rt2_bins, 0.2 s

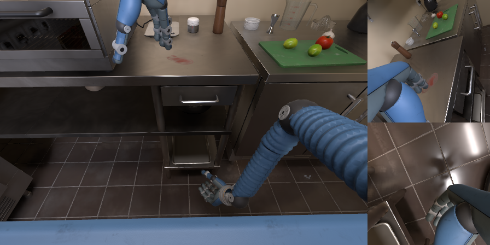R 529 -144 249, 77 53 -34, -28 -19 -94, 75, tips 27 24 198, 37 125 200, 7 125 199, -22 126 194. L 618 110 997, 6 16 -99, -71 70 7, 154, tips 27 18 196, 37 -167 198, 7 -168 200, -22 -169 194. Camera 98 -2 1210, 69 -1 -73, -2 -100 0

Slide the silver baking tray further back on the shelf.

1 128 128 128 128 128 128 131 128 128 128 128 128 128 128 128 128 128 128 128 128 128 128 128 128 128 0 128 128 128 128 128 128 128 128 128 128 128 128
